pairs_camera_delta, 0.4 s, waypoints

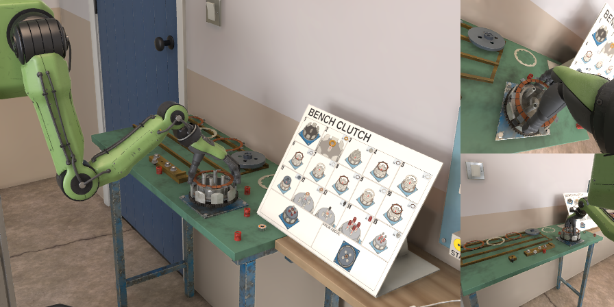R -51 69 1796, -3 91 42, 99 -4 16, 96, tips 15 -9 124, 23 113 120, 3 112 122, -14 116 117. Base. Camera 844, 1 -92 -40

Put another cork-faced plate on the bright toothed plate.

position x=+0 y=-1 z=+0 rotation rx=+0.1 ry=-0.1 rz=+0.0 thumb thumb_x=-2 thumb_y=-8 thumb_z=-3 index index_x=+2 index_y=+1 index_z=-1 middle middle_x=+1 middle_y=+4 middle_z=-1 ring ring_x=-2 ring_y=+3 ring_z=-1 | base forward=+0 left=+0 turn_left=+0.0
